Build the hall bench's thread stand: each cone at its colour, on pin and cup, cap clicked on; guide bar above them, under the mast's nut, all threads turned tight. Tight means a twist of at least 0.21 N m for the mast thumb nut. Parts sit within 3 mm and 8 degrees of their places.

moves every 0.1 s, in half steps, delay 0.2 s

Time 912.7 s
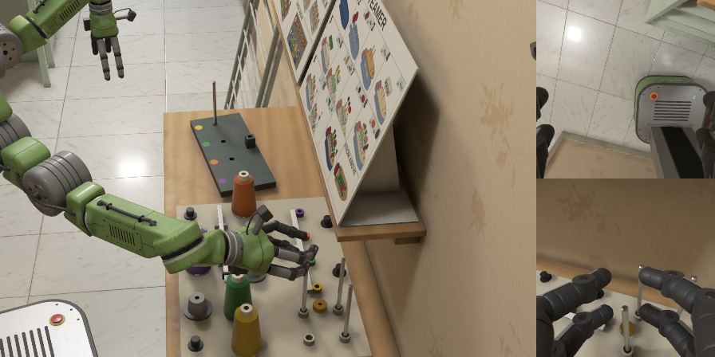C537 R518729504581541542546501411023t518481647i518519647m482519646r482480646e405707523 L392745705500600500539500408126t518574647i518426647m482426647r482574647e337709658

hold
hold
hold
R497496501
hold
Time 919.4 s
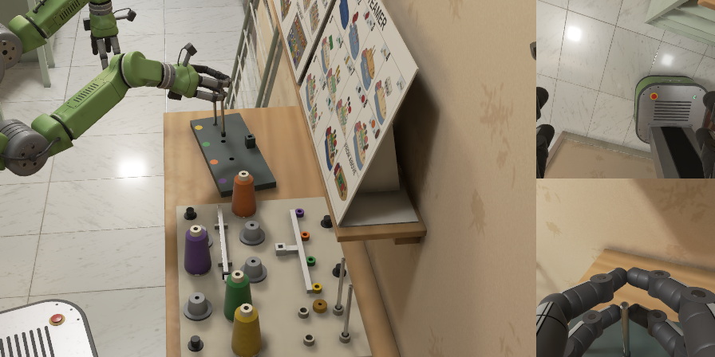C537 R474731651581540543547499412000t518495646i518508646m482509646r482489646e373720568 L392745706500600500539500408126t518574647i518426647m482426647r482574647e337709658

hold
hold
hold
hold
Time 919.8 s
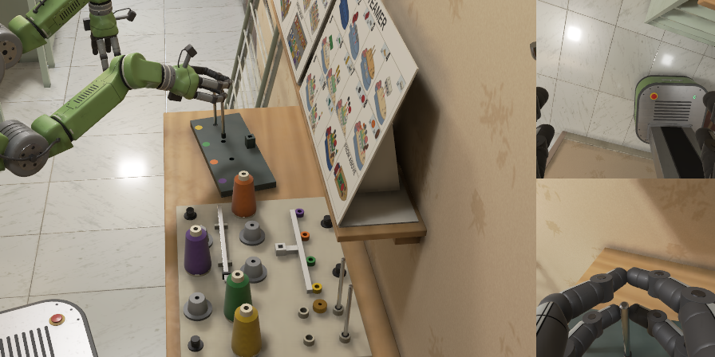C537 R474731651581540543547499412000t518495646i518508646m482509646r482489646e373720568 L392745706500600500539500408126t518574647i518426647m482426647r482574647e337709658

R497498496
R498500495
hold
R499498497
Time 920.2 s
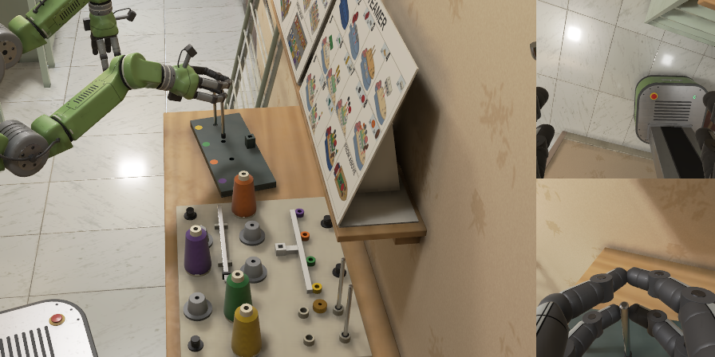C537 R474731651581540543547499412000t518495646i518508646m482509646r482489646e372720567 L392745706500600500539500408126t518574647i518426647m482426647r482574647e337709658

Ri500496499
hold
hold
R498502499
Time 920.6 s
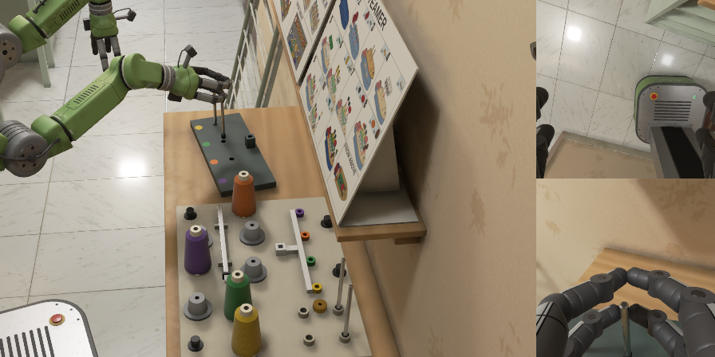C537 R474731651581540543547499412000t518495646i518508646m482509646r482489646e372720567 L392745706500600500539500408126t518574647i518426647m482426647r482574647e337709658

hold
R498504499
R498504499
R498504499
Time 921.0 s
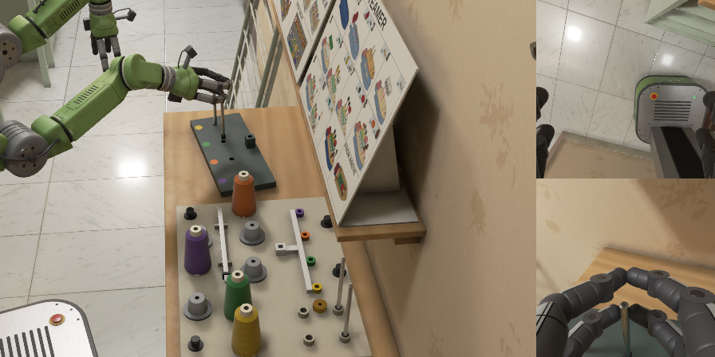C537 R474732651581540543547499412000t518495646i518508646m482509646r482489646e372720567 L392745706500600500539500408126t518574647i518426647m482426647r482574647e337709658

R498502499
R498502499
hold
hold
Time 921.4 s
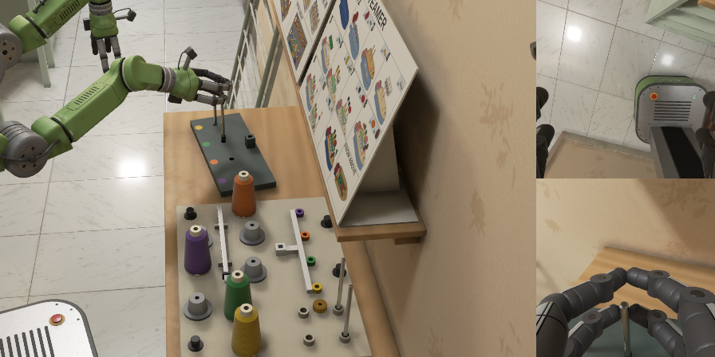C537 R474733651581540543547499412000t518495646i518508646m482509646r482489646e372721567 L392745706500600500539500408126t518574647i518426647m482426647r482574647e337709658

hold
hold
R496496498
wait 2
R499498497
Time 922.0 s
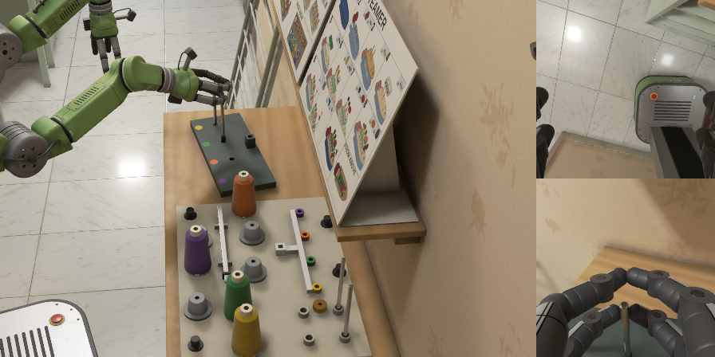C537 R474733651581540543547500412000t518495646i518508646m482509646r482489646e372721567 L392745706500600500539500408126t518574647i518426647m482426647r482574647e337709658

hold
R499500497
R499506497
R499508497
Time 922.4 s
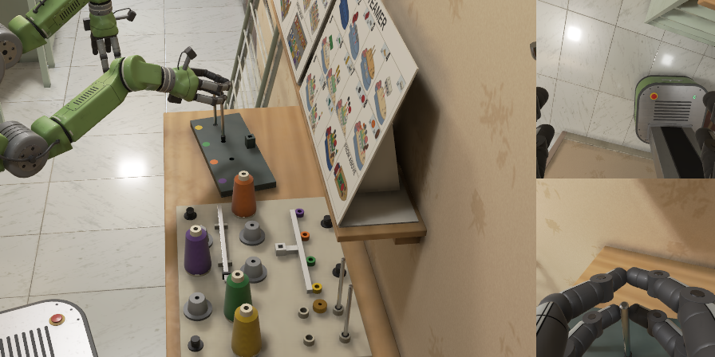C537 R474733651581540543547499412000t518495646i518508646m482509646r482489646e372721567 L392745706500600500539500408126t518574647i518426647m482426647r482574647e337709658

R498508499
hold
hold
hold
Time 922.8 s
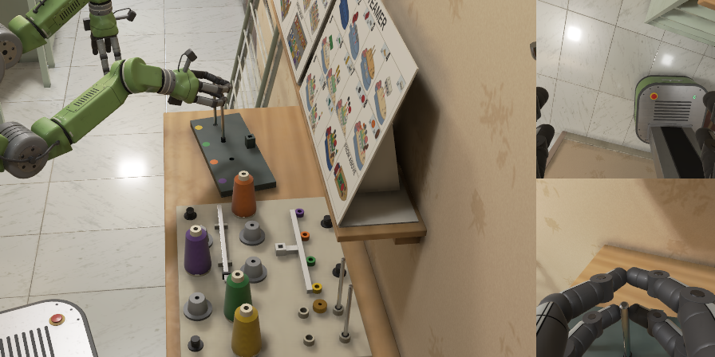C537 R474735651581540543547500412000t518495646i518508646m482509646r482489646e372721567 L392745706500600500539500408126t518574647i518426647m482426647r482574647e337709658

R497500496
R497504496
R499510497
R499512497
